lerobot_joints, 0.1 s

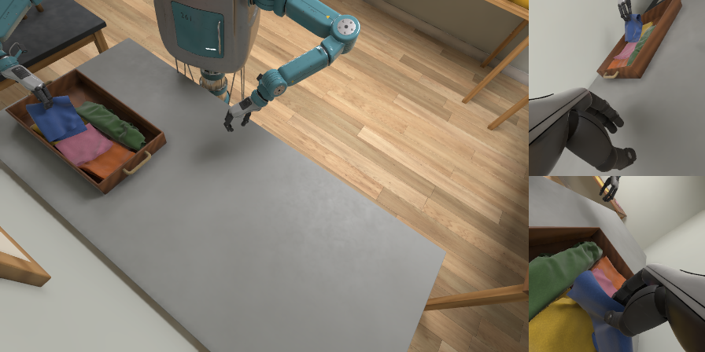R joints 87 55 -104 45 -27 67 73, 558 -420 931, 19 13 -97, 26 95 17, 1, tips 16 41 123, 21 57 125, 4 56 124. L joints 93 75 -111 121 78 -28 -1, 421 244 927, 5 -7 -100, -64 76 -9, 36, tips 15 -21 124, 21 -72 126, 4 -72 125. Torso joints 330. Base. Camera 1082 409 1792, -49 -1 -87, -24 96 12
{"right_j1.pos": 87.0, "right_j2.pos": 54.6, "right_j3.pos": -104.2, "right_j4.pos": 45.1, "right_j5.pos": -27.0, "right_j6.pos": 67.0, "right_j7.pos": 73.1, "right_grip.pos": 1, "right_thumb_x.pos": 16.2, "right_thumb_y.pos": 40.8, "right_thumb_z.pos": 122.5, "right_index_x.pos": 20.6, "right_index_y.pos": 56.6, "right_index_z.pos": 124.7, "right_middle_x.pos": 4.5, "right_middle_y.pos": 56.4, "right_middle_z.pos": 124.3, "left_j1.pos": 93.0, "left_j2.pos": 74.6, "left_j3.pos": -110.7, "left_j4.pos": 121.2, "left_j5.pos": 77.5, "left_j6.pos": -28.4, "left_j7.pos": -1.4, "left_grip.pos": 38, "left_thumb_x.pos": 15.2, "left_thumb_y.pos": -20.9, "left_thumb_z.pos": 124.2, "left_index_x.pos": 20.7, "left_index_y.pos": -72.1, "left_index_z.pos": 125.5, "left_middle_x.pos": 4.4, "left_middle_y.pos": -72.0, "left_middle_z.pos": 125.4, "t1.pos": 329.8, "forward.pos": 0.0, "left.pos": 0.0, "turn_left.pos": 0.0}

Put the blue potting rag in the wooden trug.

{"right_j1.pos": 86.1, "right_j2.pos": 55.4, "right_j3.pos": -103.8, "right_j4.pos": 44.6, "right_j5.pos": -26.6, "right_j6.pos": 67.3, "right_j7.pos": 71.7, "right_grip.pos": 0, "right_thumb_x.pos": 17.1, "right_thumb_y.pos": 50.0, "right_thumb_z.pos": 119.3, "right_index_x.pos": 20.1, "right_index_y.pos": 49.2, "right_index_z.pos": 122.2, "right_middle_x.pos": 4.6, "right_middle_y.pos": 53.3, "right_middle_z.pos": 122.9, "left_j1.pos": 93.0, "left_j2.pos": 74.6, "left_j3.pos": -110.7, "left_j4.pos": 121.2, "left_j5.pos": 77.5, "left_j6.pos": -28.4, "left_j7.pos": -1.4, "left_grip.pos": 38, "left_thumb_x.pos": 15.0, "left_thumb_y.pos": -20.8, "left_thumb_z.pos": 124.1, "left_index_x.pos": 20.7, "left_index_y.pos": -72.3, "left_index_z.pos": 125.6, "left_middle_x.pos": 4.4, "left_middle_y.pos": -72.5, "left_middle_z.pos": 125.6, "t1.pos": 329.8, "forward.pos": 0.0, "left.pos": 0.1, "turn_left.pos": 0.0}
